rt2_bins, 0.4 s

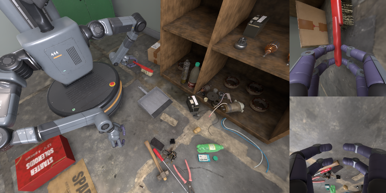R 525 -34 109, 11 13 -99, -75 67 0, 26, tips 22 -23 156, 22 23 156, -22 23 156, -22 -23 156. L -87 595 69, 22 77 -60, -4 -61 -79, 16, tips 23 17 173, 22 -18 175, -22 -13 173, -22 16 174. Camera 932 -77 1019, -49 36 -80, 67 73 -9

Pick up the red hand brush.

0 128 128 128 128 128 128 210 128 128 128 128 128 128 128 128 128 128 128 128 129 128 142 128 128 128 255 128 128 128 128 128 128 128 128 128 128 128 128
